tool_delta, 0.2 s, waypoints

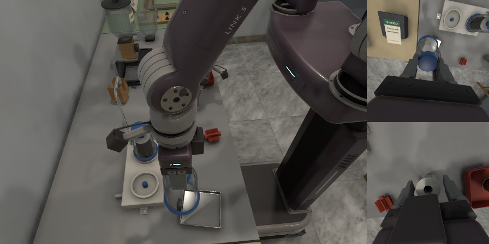R 2 631 697, -34 94 -2, -7 0 100, 76. L -28 401 220, 0 100 0, -4 0 100, 46. Base. Camera 709, -4 76 65, 100 5 0

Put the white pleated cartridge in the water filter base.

R500500503499500502460 L499500499500500500490 B500500500
